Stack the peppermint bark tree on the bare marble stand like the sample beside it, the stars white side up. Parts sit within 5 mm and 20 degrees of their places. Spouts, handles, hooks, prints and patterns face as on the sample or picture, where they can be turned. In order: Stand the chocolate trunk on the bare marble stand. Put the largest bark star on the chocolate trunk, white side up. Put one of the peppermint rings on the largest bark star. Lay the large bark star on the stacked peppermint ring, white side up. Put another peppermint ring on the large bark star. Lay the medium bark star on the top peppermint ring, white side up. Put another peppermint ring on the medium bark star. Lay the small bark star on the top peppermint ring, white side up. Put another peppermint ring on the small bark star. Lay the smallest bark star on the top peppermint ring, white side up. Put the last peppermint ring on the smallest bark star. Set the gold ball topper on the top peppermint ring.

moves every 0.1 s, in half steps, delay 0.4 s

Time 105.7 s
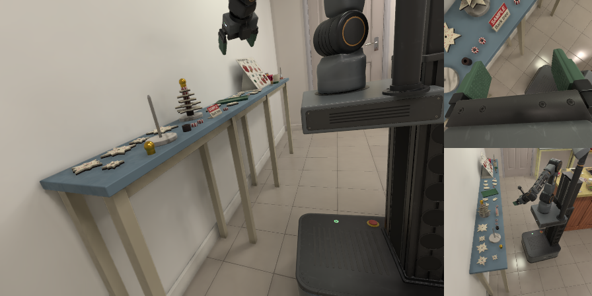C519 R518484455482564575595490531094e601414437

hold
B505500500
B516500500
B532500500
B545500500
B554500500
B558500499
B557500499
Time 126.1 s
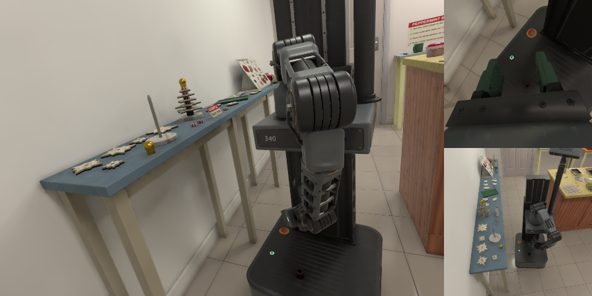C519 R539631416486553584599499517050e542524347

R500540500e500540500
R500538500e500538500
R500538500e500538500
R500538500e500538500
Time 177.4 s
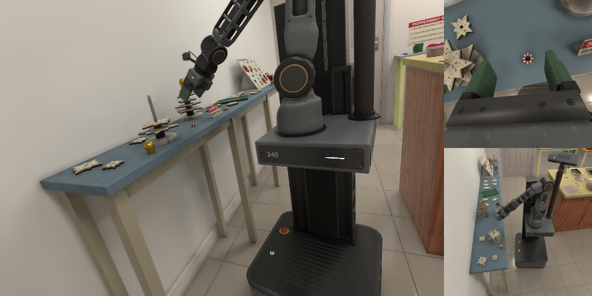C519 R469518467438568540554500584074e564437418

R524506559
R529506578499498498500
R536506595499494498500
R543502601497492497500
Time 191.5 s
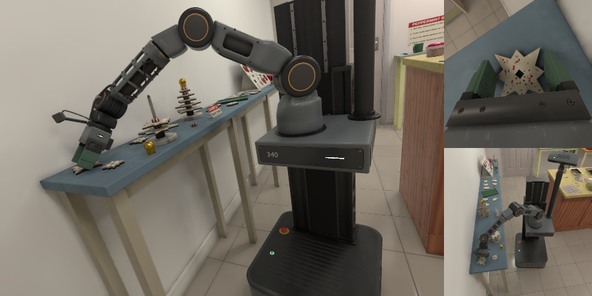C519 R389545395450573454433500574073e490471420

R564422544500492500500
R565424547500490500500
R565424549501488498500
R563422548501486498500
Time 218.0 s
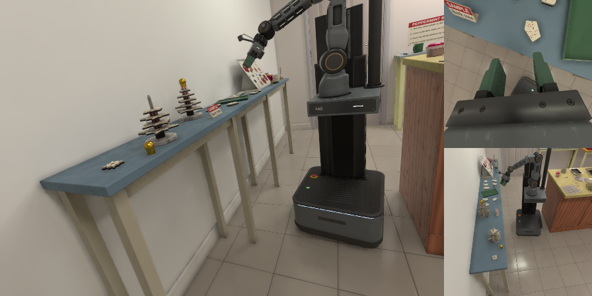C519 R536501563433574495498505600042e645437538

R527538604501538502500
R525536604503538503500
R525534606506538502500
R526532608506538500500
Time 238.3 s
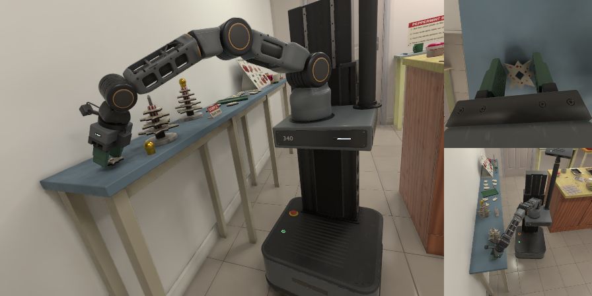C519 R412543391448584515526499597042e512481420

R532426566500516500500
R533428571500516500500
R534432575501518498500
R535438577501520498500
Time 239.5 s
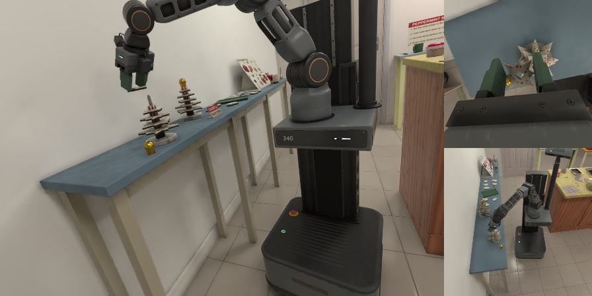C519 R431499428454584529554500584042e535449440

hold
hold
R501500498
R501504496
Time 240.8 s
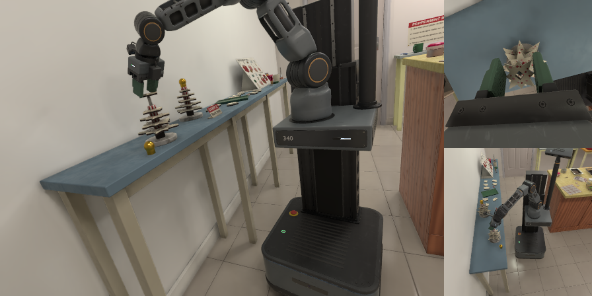C519 R436506435456584532558499582042e538447442

R500518500
R500512500
R500506500
hold
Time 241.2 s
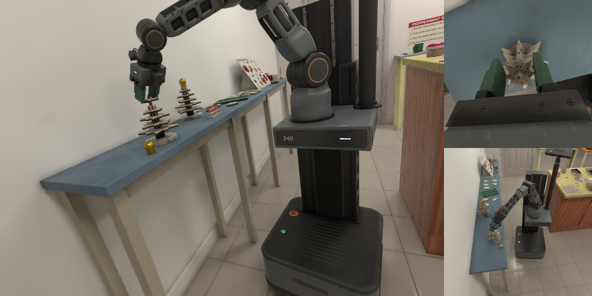C519 R436511435456584531558499582042e537447441

hold
R500500500499500502513
hold
hold
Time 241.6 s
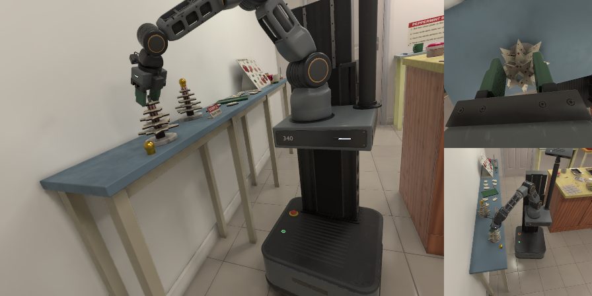C519 R436513435456584531558499582042e536448441

hold
hold
hold
R500498500
R505490497
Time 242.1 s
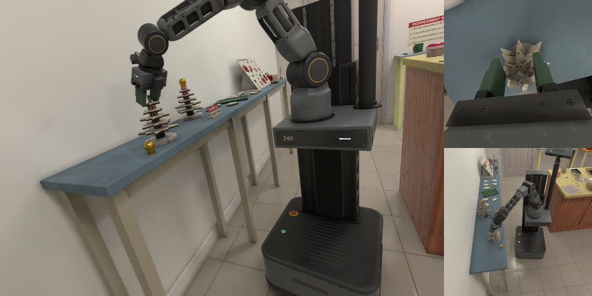C519 R436513435456584531558500582048e537448441

R509476497499498504500
R523450499498498508500
R538430507498498512500
R549432532499502510500
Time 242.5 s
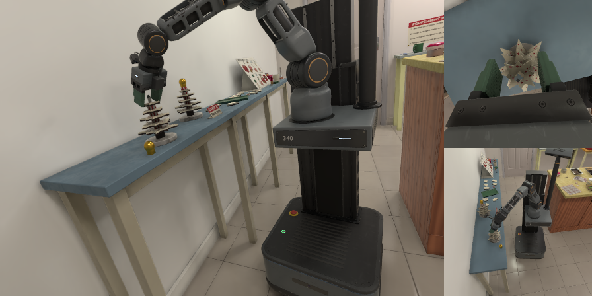C519 R436513435456584531558500582055e537448441

R552450562498508506500
R551476586500514500500
R550496599501518496500
R546512604502520494500
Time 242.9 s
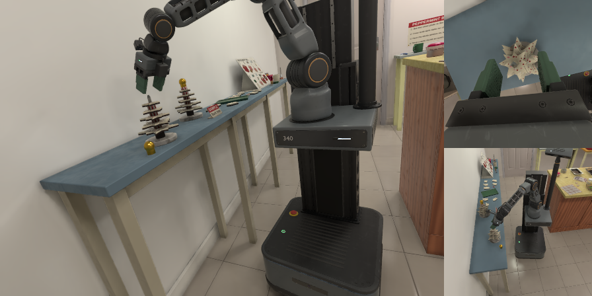C519 R442502436450581530556504583055e544443443

R541520606502520494500
R541524606502520492500
R541524606502522492500
R541526606502522492500
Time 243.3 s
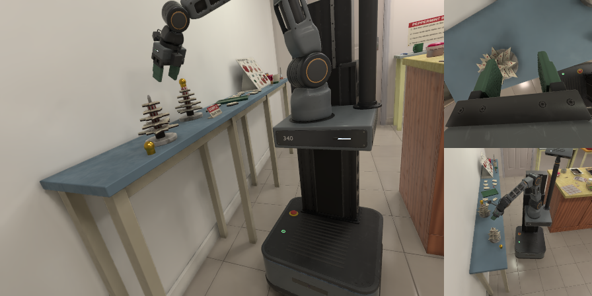C519 R453497454453581535565505576055e557439449

R541526606502522492500
R543526605502524492500
R543524605502524494500
R543524605502522494500
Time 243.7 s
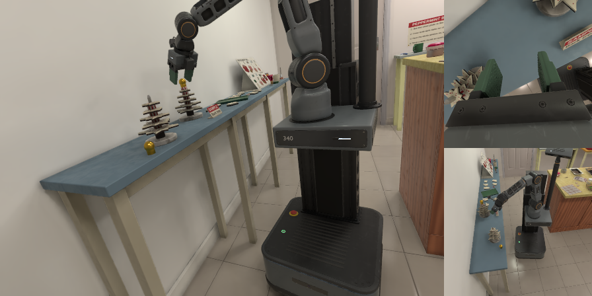C519 R461502474462583541574501567055e561438452

R543524605502522494500
R546522604501522496500
R548520604501522496500
R548518602501522496500
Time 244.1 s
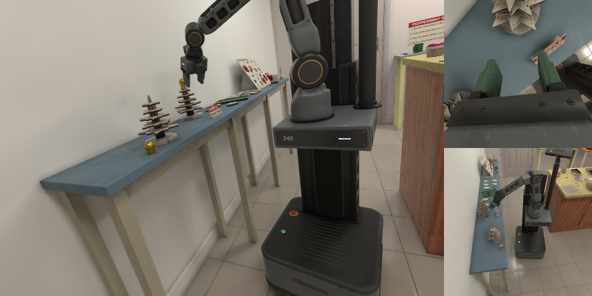C519 R471508499474584547585497552055e562438455

R548516604501522498500
R548514602502522499500
R550514603502520499500
R548512602502518499500
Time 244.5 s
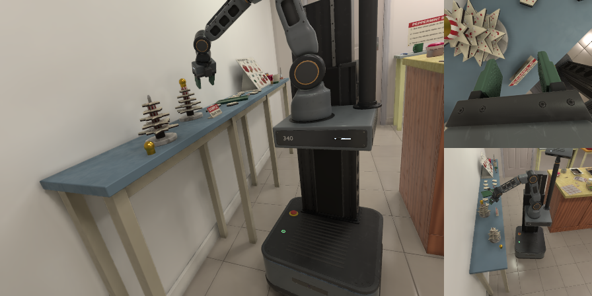C519 R480512517483585550591494540055e560438459

R550512603504518501500
R552510605506518502500
R552510604506518502500
R550510603506516502500
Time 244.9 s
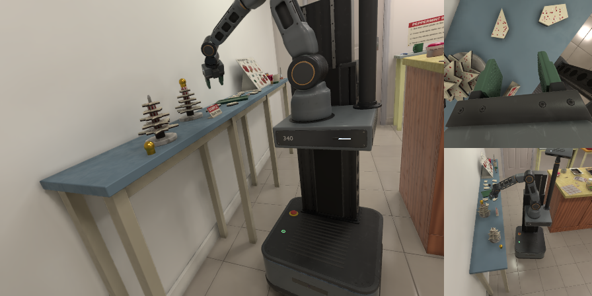C519 R492515541493585553597493524055e557440466

R550510603506514502500
R552512605506514500500
R550512603508514500500
R548512602508512502500
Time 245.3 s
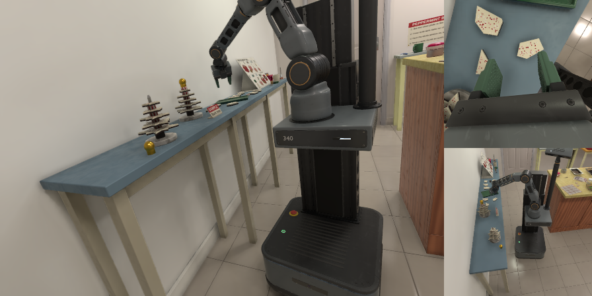C519 R502517560498583555599493513055e555443474

R550512605510510503500
R548514604510510503500
R548516604512510502500
R548516604512508502500
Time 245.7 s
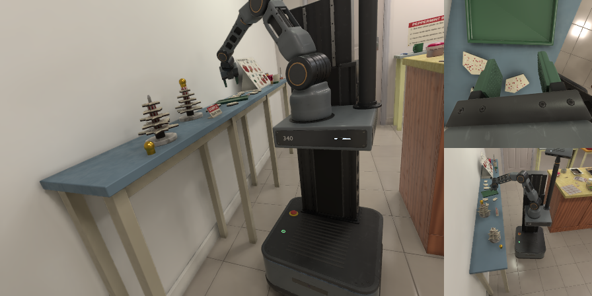C519 R513520581504581558600494502055e553448486

R545520606514508502500
R545522606514508502500
R544528603514506502500
R541532598516506503500
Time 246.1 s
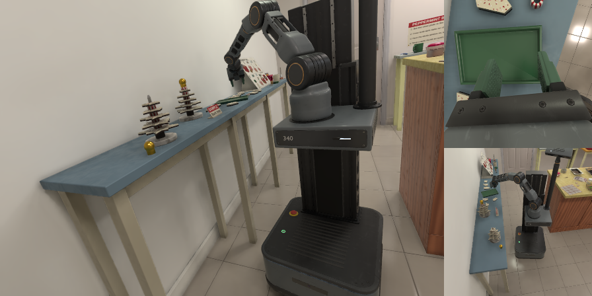C519 R525523605507577564600496494055e553456499

R534534588516504501500
R522530559
R510522530506502500500
R501510511
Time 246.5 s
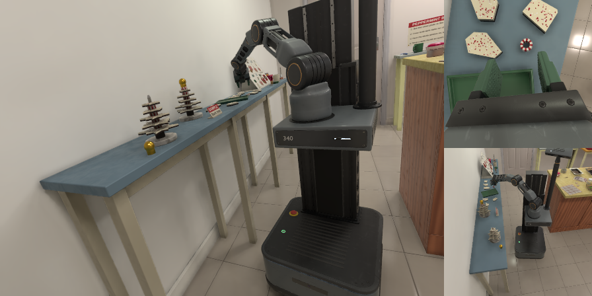C519 R533527624509572569599498489055e555469512

hold
hold
hold
R499512502500500500486
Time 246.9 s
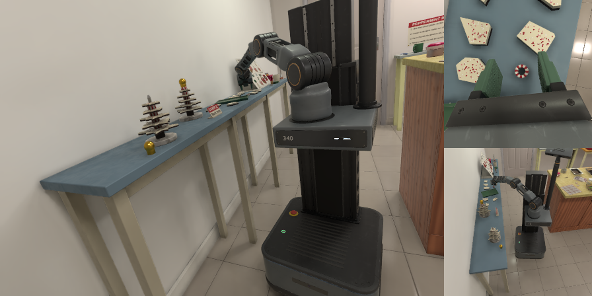C519 R539533638511566574599499486055e556482521

R501524504
R501532504
R501532504
R499532502
R500528500500498500500
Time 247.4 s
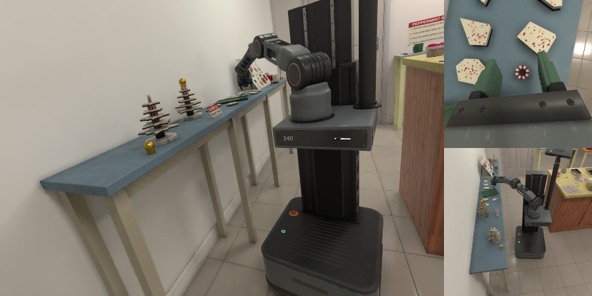C519 R539534638511566574599499486055e556483521

R501522498
R500514500
hold
R500502500
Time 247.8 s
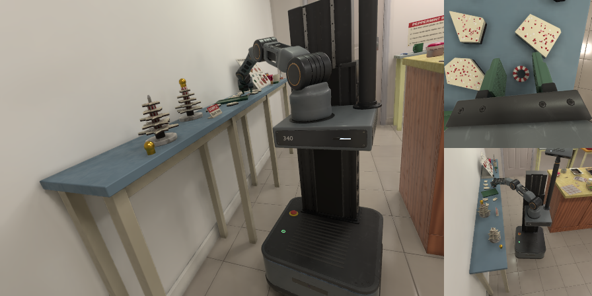C519 R539541639511566574599499486041e555487523

hold
hold
R500500500500500500482
hold
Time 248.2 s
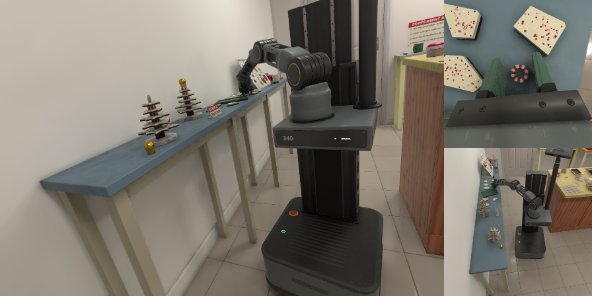C519 R539545639511566574599499487041e555488523

hold
hold
hold
hold
hold
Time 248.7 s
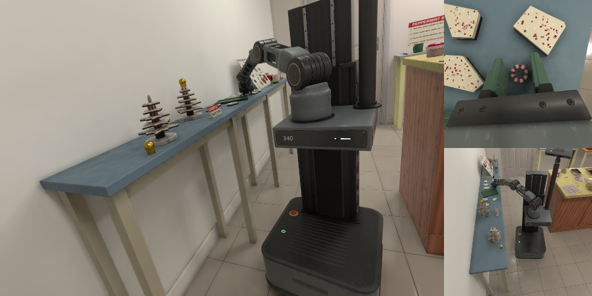C519 R539545639511566574599499487036e555488523

hold
R499492498
R495482494
R486466477500496500500
R474456455500490500500
R463450430500484500500
R455456415500480500500
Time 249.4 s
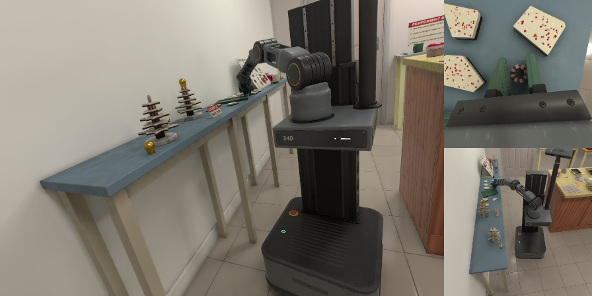C519 R539544639511566574599499487025e555488523

R452464408500478500500
R452468404498478499500
R453472400498478499500
R453476398498476501500
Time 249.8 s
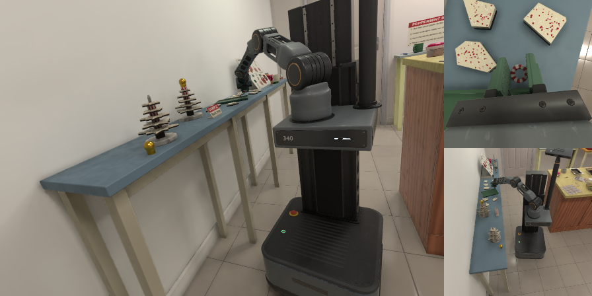C519 R534536630506566575600499493025e555474516

R453478398499474502500
R453478400500476500500
R452480398500476500500
R452482398498476499500
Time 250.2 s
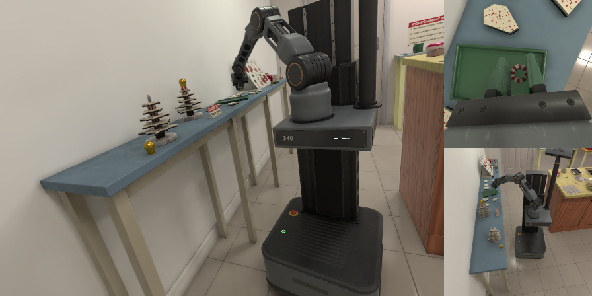C519 R524529610494566575600499509025e555458502

R453482398498476499500
R452482398500476500500
R452484398500476500500
R452484398500476500500
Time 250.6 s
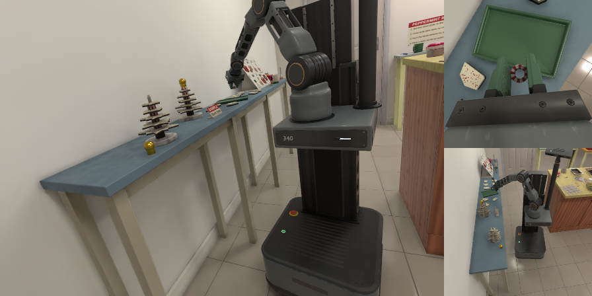C519 R514524589480566573596500527025e557447488

R452484398498476499500
R452482398498476499500
R452482398500476500500
R452484398500476500500
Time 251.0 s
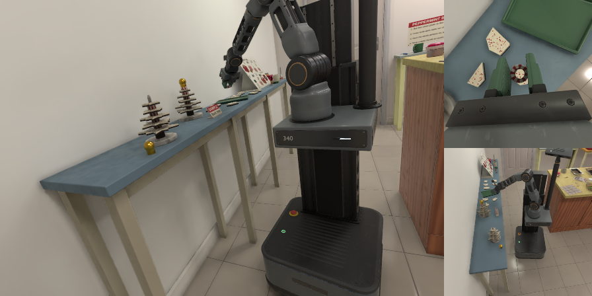C519 R504519567468566568590499543025e560441474

R450484397500478500500
R452484398500478500500
R450482397498478501500
R450482397498478501500
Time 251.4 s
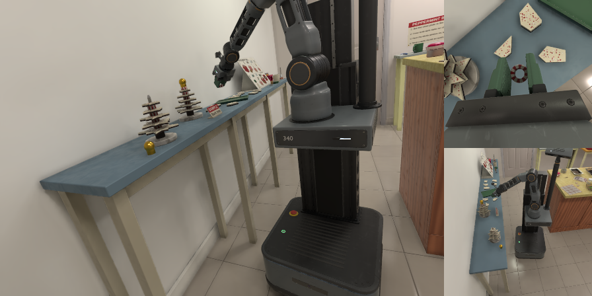C519 R494515546457566562582499557025e565438463

R449482399500478500500
R448484396500480500500
R448484396500480500500
R448482396498480499500
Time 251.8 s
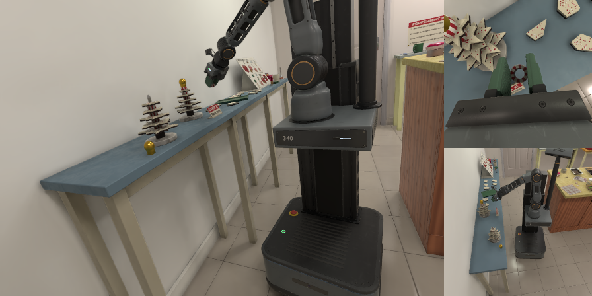C519 R484512525448566554572499570025e571437455

R449482399498480499500
R449482399500480500500
R447484398500480500500
R445482398500482500500
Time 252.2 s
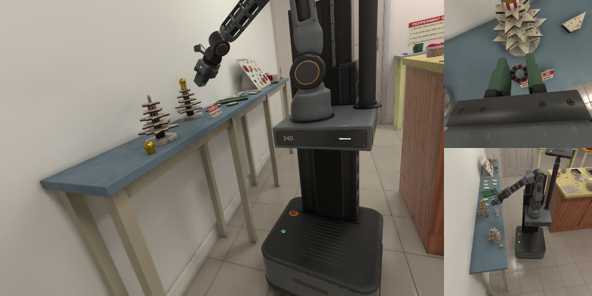C519 R474508504441566546561499579025e574437453

R445484398500482500500
R447484398499482502500
R447486400498482501500
R447486400498482499500
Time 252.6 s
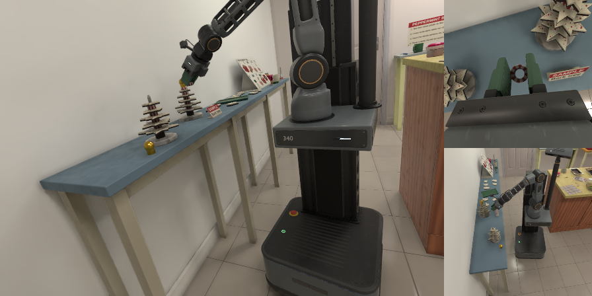C519 R465505485436566539551499586025e572437453

R447488400500484500500
R446492402500486500500
R449498407500486500500
R453508419500488500500
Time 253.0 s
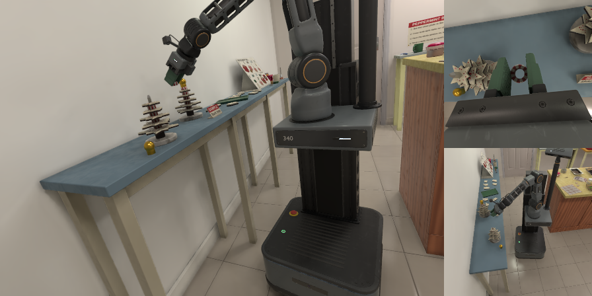C519 R452501462431566529538499593025e565437451

R469512449499492502500
R486514477
R497508495
hold
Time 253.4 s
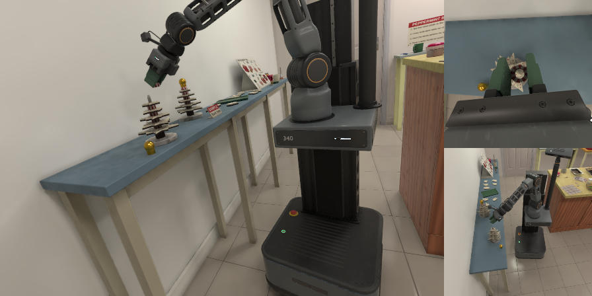C519 R440499441428566522528499596025e555439447

hold
hold
hold
hold
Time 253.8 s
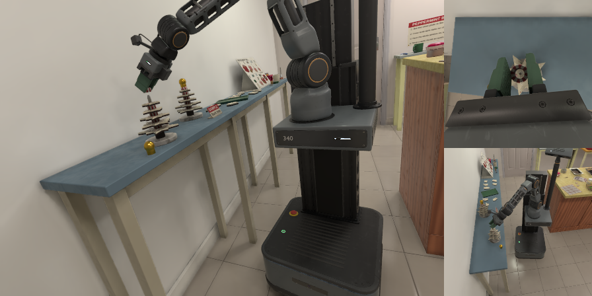C519 R436502434427566519525499597025e550441445

R500502500
R498506499
R499510498
R500514500
R500516500
R500516500
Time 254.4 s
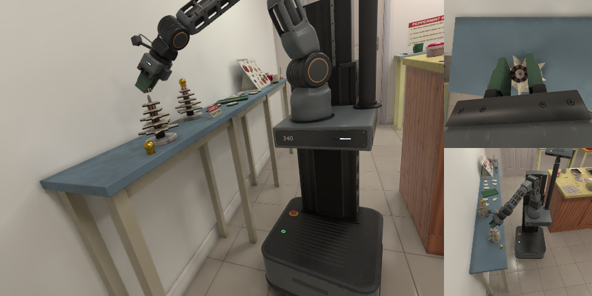C519 R436502434427566519524499597025e550441445

R500518500
R500520500
R500520500
R500516500
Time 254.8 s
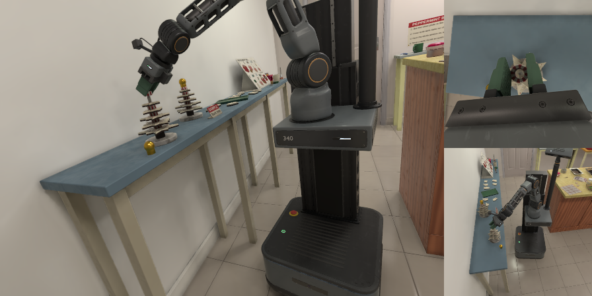C519 R436505434427566519524499597025e549441445

R500510500
hold
R500502500
hold
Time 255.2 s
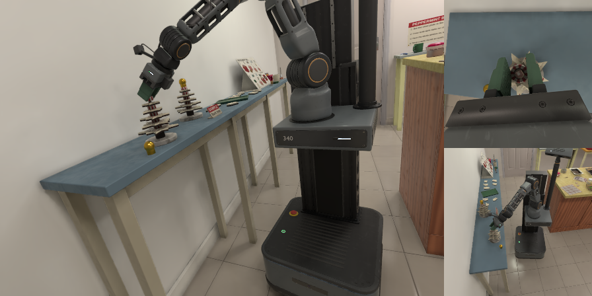C519 R436509434427566519524499597025e548442445

hold
R500500500500500500520
hold
hold
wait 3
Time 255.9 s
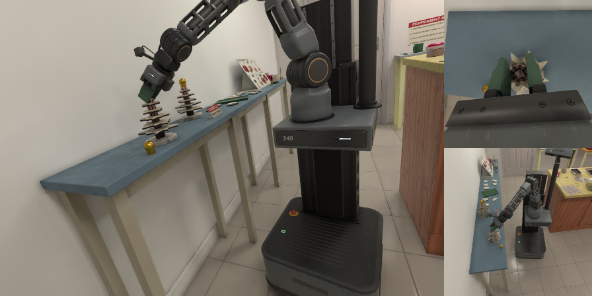C519 R436510434427566519524499597025e547442444

R502496499
R507492498
R519480493499498498500
R532464483500498494500
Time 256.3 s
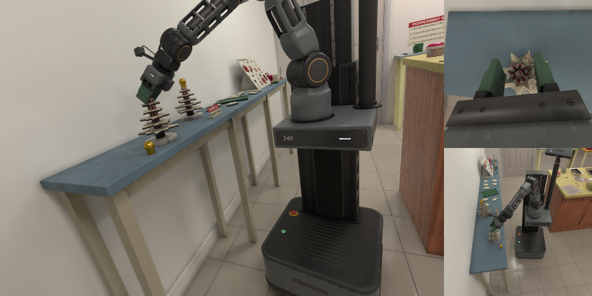C519 R436510434427566519524499597045e547442444

R537466467499496489500
R526488447496494484500
R510520434494494477500
R495546421495492475500
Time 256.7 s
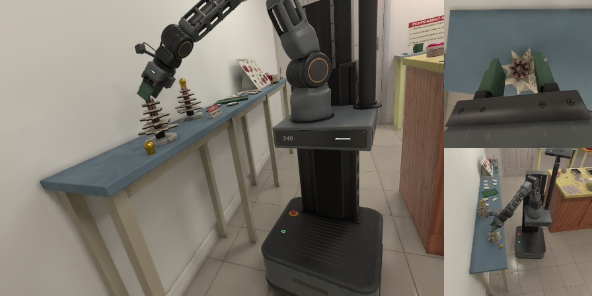C519 R439507433428567518524499597045e549441445

R484562420496492478500
R477572424496492480500
R475576436497494482500
R475578453498496487500
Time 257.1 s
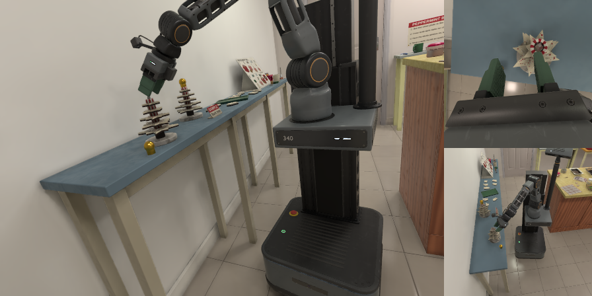C519 R443506421436576514520499598045e551441443

R478564470497496491500
R486542485497498495500
R495520496
R500506500500500500500
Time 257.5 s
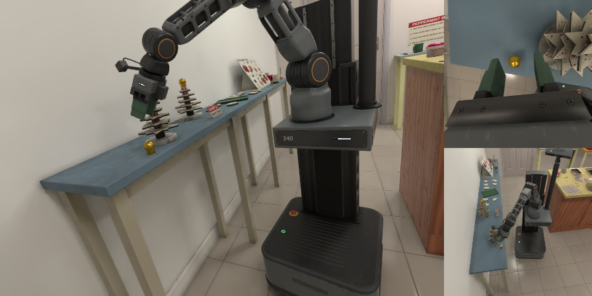C519 R438522407447584509515498599045e538448435

hold
hold
R500500500
R500502500
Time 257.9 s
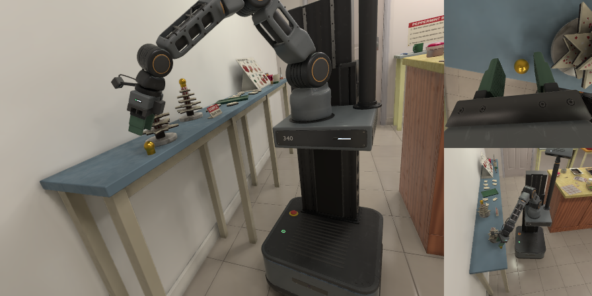C519 R436530404450586508514499599045e532453432

R500514500
R500528500
R498536499
R499538502
R499538502
R500536500
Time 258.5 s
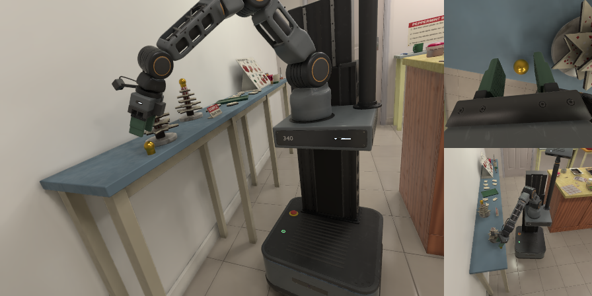C519 R436532404450586508514499599045e531453432

R500526500
R500518500
hold
hold
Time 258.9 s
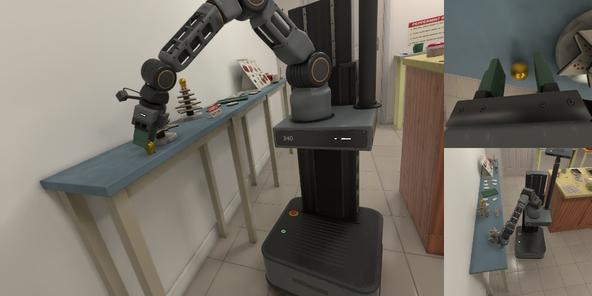C519 R436540404450586508514499599045e529456431

hold
hold
hold
R500500500500500500485
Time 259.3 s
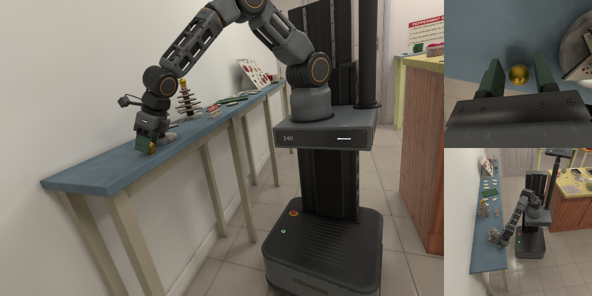C519 R436543404450586508514499599045e527457430

hold
hold
hold
hold
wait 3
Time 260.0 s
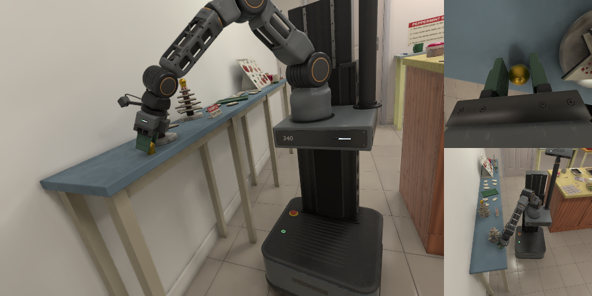C519 R436543404450586508514499599031e527457430

R500494500
R502484501
R501462504
R500440508
R497420518
R496408528
R497406537
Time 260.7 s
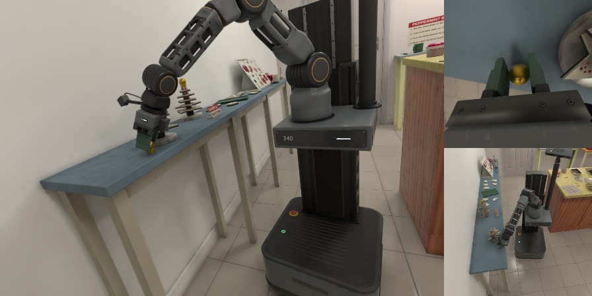C519 R436541404450586508514499599030e528456430

R498406541
R499410546
R500414550
R501422559
